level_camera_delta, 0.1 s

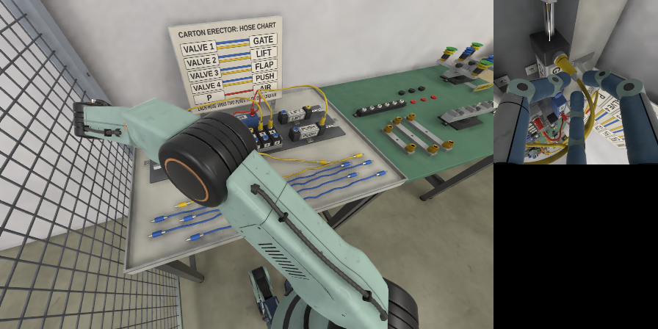R -292 438 499, 21 69 70, 10 -72 68, 18, tips 0 -15 146, 15 9 147, -15 11 147. Base. Head -17 53. Camera 553, 0 80 60, 100 0 0

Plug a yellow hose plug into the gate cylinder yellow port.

R496478477500500500498t500500500i499500500m501499500 B500500500
